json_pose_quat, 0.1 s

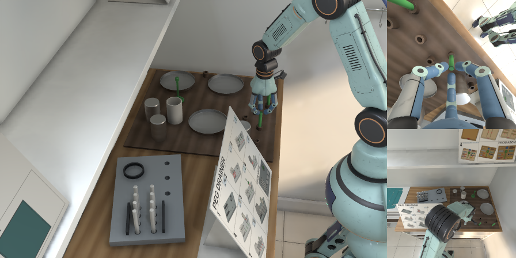R 333 -268 100, 0 0 -100, -23 97 0, 17, tips 0 -16 147, 15 8 147, -15 8 147. Base. Camera 328 1128 1148, 14 -76 -64, -99 -17 -2
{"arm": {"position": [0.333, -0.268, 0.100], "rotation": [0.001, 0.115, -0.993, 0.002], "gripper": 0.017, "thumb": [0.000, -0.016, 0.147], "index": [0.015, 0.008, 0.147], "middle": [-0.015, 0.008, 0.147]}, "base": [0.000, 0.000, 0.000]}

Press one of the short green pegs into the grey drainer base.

{"arm": {"position": [0.333, -0.268, 0.089], "rotation": [-0.003, 0.115, -0.993, 0.005], "gripper": 0.000, "thumb": [0.000, -0.004, 0.141], "index": [-0.001, -0.001, 0.138], "middle": [0.000, -0.001, 0.138]}}
